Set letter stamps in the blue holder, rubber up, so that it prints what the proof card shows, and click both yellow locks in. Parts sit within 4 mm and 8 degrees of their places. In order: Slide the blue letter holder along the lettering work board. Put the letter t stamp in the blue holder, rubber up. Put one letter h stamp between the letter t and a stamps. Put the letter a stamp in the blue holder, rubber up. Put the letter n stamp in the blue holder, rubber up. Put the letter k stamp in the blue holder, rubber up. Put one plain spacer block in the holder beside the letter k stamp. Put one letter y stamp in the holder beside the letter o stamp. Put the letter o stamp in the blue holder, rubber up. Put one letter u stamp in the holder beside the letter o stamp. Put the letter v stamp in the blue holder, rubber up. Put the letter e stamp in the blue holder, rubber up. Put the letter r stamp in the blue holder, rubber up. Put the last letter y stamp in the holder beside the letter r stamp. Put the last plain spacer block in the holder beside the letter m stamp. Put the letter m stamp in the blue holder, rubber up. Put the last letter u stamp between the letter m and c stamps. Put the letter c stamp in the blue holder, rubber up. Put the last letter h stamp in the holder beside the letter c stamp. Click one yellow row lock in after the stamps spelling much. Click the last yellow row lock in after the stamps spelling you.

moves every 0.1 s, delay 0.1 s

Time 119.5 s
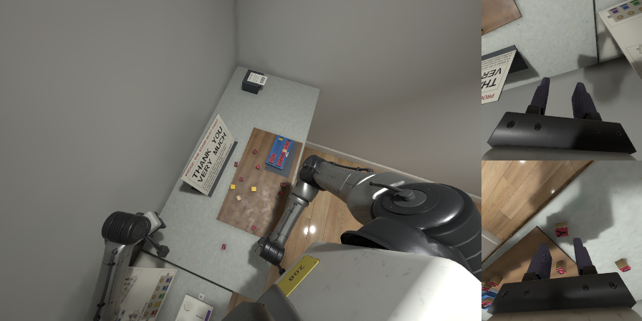C569 R529729235500600500426500433040e568649299 L426671254500600500423500436040e416640175 E460569

hold
R499511500
R499521499
R499525499
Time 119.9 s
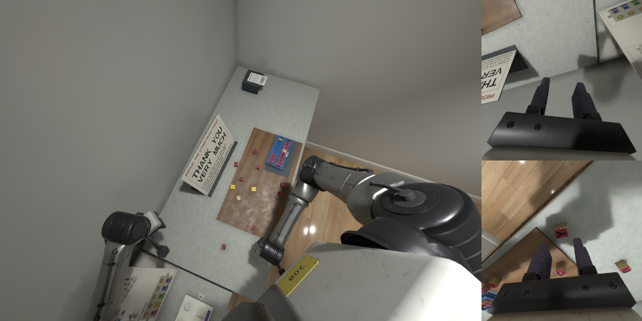C569 R529732235500600500425500433040e567650297 L426671254500600500423500436040e416640175 E460569

R500522499e496504491
R500514500500501500500e496502495
hold
hold
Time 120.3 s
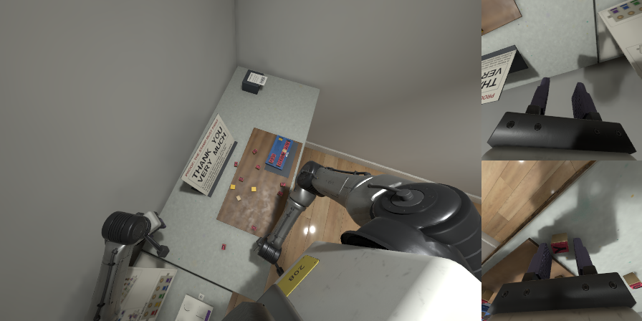C569 R529740231500600500425500434040e567652291 L427672251500600500423500436040e417640171 E460569

hold
R500500501500500500460
hold
hold
hold
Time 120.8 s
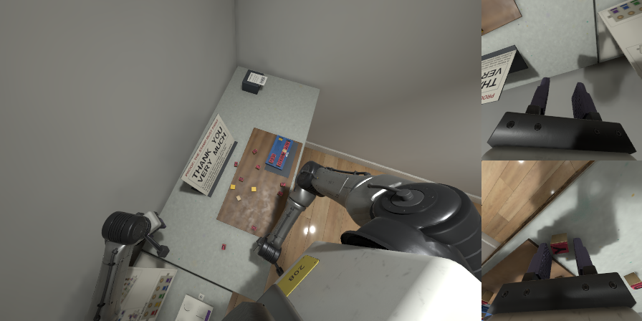C569 R529740232500600500425500434030e567652291 L427672251500600500423500436040e417640171 E460569

hold
hold
hold
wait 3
R500486500
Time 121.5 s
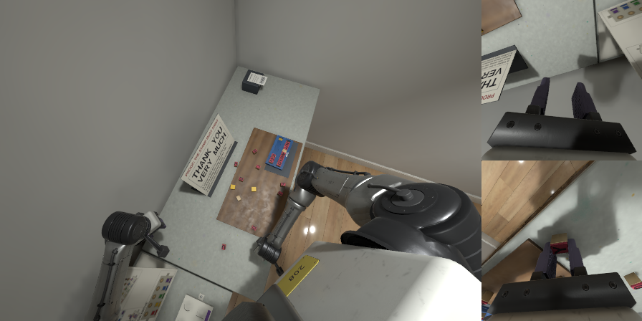C569 R529740232500600500425500434023e567652291 L427672251500600500423500436040e417640171 E460569

R500471501
R502461508500502500500e508489520
R504460517500504499500e511485526
R507472535499509498500e519479530
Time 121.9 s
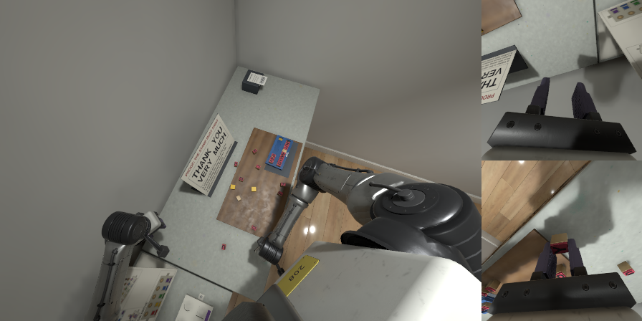C569 R530728233500600500424500435023e570648299 L427672251500600500423500436040e417640171 E460569

R509487552499514498500e526475533
R511496562500516498500e528472532
R512499562500516498500e527472528
R511500561500517498500e526471524
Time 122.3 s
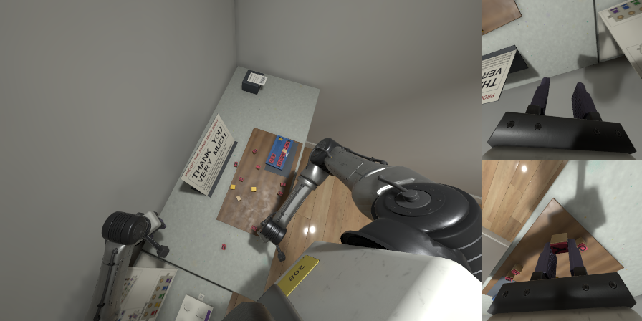C569 R533721258503600499413502451023e581636315 L426671254500600500423500436040e416640175 E460569

R511501562500517498500e523472521
R511500562500516497500e520473519
R511500562500516497500e518475517
R511500561500516498500e515477514
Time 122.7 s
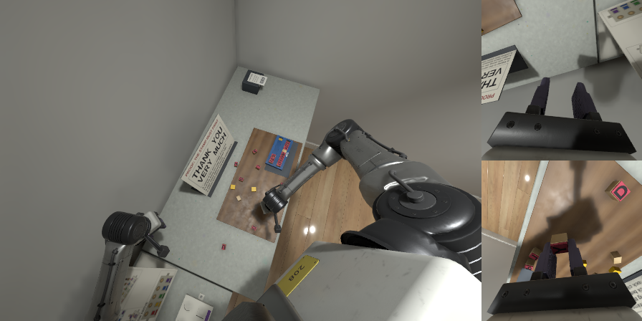C569 R539722284506600497403505477023e590626320 L427672251500600500423500436040e417641171 E460569

R511500561501516498500e513478512
R511500561501516497500e509481510
R511500561501516497500e506484509
R511500561501516497500e504486508
